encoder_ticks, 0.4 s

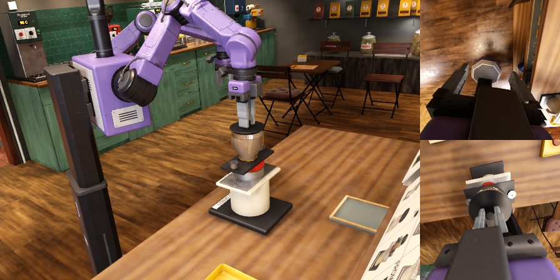R joints 142 -10 -76 118 66 -81 2, 269 -543 302, 0 0 -100, -94 -34 0, 20. L joints 130 -7 29 64 5 -82 55, 586 35 253, 0 0 -100, 0 -100 0, 94. Torso joints 775. Base. Camera -286 -1295 633, 46 80 -38, 85 -52 -8
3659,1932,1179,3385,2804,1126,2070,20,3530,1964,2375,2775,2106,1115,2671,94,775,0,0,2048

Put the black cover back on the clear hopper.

3655,1938,1184,3389,2807,1138,2059,0,3529,1964,2375,2774,2106,1115,2671,94,775,0,0,2048
